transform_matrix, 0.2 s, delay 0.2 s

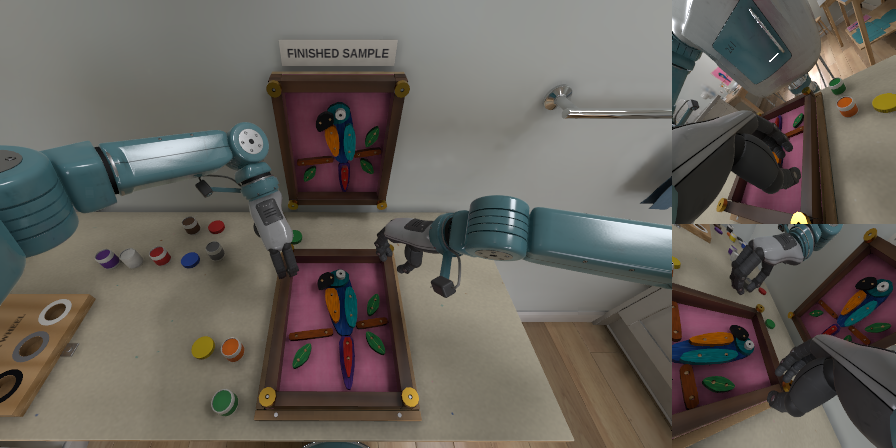R 466 -115 100, 4 3 -100, 76 65 5, 24, tips 16 30 123, 23 68 125, 6 69 125. L 462 107 102, -6 -4 -100, 84 53 -7, 25, tips 16 -29 123, 24 -69 125, 6 -68 125. Base. Head 0 49. Camera 165 0 553, 66 0 -75, 0 -100 0
right matrix: -0.647 0.761 0.040 0.466 0.762 0.646 0.033 -0.115 -0.001 0.052 -0.999 0.100; gripper: 0.024; thumb: 0.016 0.030 0.123; index: 0.023 0.068 0.125; middle: 0.006 0.069 0.125
left matrix: -0.531 0.845 -0.063 0.462 0.847 0.530 -0.036 0.107 0.003 -0.072 -0.997 0.102; gripper: 0.025; thumb: 0.016 -0.029 0.123; index: 0.024 -0.069 0.125; middle: 0.006 -0.068 0.125
base: 0.000 0.000 0.000
head: 0.000 0.849

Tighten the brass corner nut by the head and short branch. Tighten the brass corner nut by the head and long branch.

right matrix: -0.944 0.331 0.013 0.487 0.331 0.943 0.035 -0.114 -0.001 0.037 -0.999 0.101; gripper: 0.032; thumb: 0.015 0.024 0.124; index: 0.024 0.070 0.125; middle: 0.006 0.071 0.125
left matrix: -0.901 0.433 -0.027 0.471 0.434 0.899 -0.057 0.107 0.000 -0.063 -0.998 0.101; gripper: 0.032; thumb: 0.015 -0.023 0.124; index: 0.024 -0.070 0.125; middle: 0.007 -0.070 0.125
head: -0.001 0.849
